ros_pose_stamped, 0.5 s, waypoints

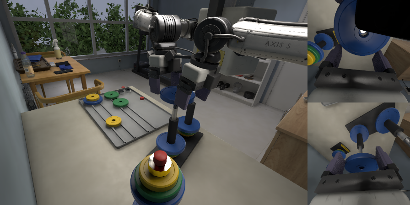R 424 226 280, -5 13 -99, -95 -32 1, 83. L 388 328 281, 5 -13 -99, -94 -33 -1, 82. Base. Camera 639 658 479, -33 -81 -48, -94 35 6
right_pose: {position: {x: 0.4238, y: 0.2257, z: 0.2804}, orientation: {x: -0.810, y: 0.582, z: 0.059, w: 0.038}}
right_gripper: {position: 0.0829}
left_pose: {position: {x: 0.3884, y: 0.3276, z: 0.2812}, orientation: {x: 0.815, y: -0.576, z: 0.059, w: 0.036}}
left_gripper: {position: 0.0825}
base: {forward: 0.0000, left: 0.0000, turn_left: 0.000}

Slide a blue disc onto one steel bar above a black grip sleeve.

right_pose: {position: {x: 0.4182, y: 0.2361, z: 0.2704}, orientation: {x: -0.811, y: 0.579, z: 0.068, w: 0.050}}
right_gripper: {position: 0.0797}
left_pose: {position: {x: 0.3898, y: 0.3190, z: 0.2711}, orientation: {x: 0.811, y: -0.579, z: 0.071, w: 0.053}}
left_gripper: {position: 0.0799}
base: {forward: -0.0002, left: -0.0001, turn_left: 0.000}
